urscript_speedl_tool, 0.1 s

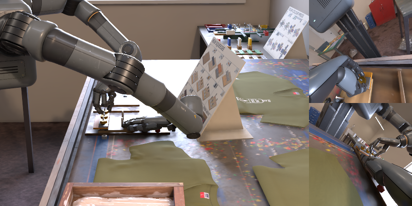R -28 680 1613, -26 95 18, -78 -32 53, 28, tips 58 103 74, 33 143 96, 6 153 101, -22 144 97. L -180 601 1738, -1 100 0, 74 1 67, 19, tips 17 -28 124, 25 -63 125, 6 -63 125, -13 -40 67. Base. Camera 657, 0 32 95, 100 0 0

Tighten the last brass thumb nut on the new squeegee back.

speedl(in_tool([0.000, 0.000, 0.000, 0.00, 0.00, 0.00]), a=5) # right
rq_move(182) # right
set_thumb([0.000, 0.000, 0.000]) # right
set_index([0.000, 0.000, 0.000]) # right
set_middle([0.000, 0.000, 0.000]) # right
set_ring([0.000, 0.000, 0.000]) # right
speedl(in_tool([0.002, 0.004, 0.004, 0.02, 0.00, 0.75]), a=5) # left
rq_move(253) # left
set_thumb([0.011, -0.097, -0.041]) # left
set_index([-0.006, 0.047, -0.015]) # left
set_middle([0.000, 0.043, -0.015]) # left
set_ring([0.000, 0.000, -0.010]) # left
set_base([0.000, 0.000, 0.00])
